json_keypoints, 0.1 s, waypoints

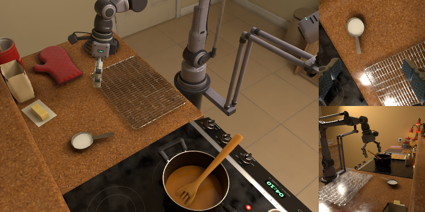R 443 5 226, 28 1 -96, -48 -86 -15, 106. Camera 691 725 869, -39 -56 -73, -82 58 -1
{"arm": {"points": [409.7, 3.8, 341.6, 473.9, 58.9, 235.8, 413.1, -49.8, 217.2]}}

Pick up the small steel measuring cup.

{"arm": {"points": [437.5, 24.8, 293.8, 495.5, 86.5, 188.0, 458.8, -33.1, 173.2]}}
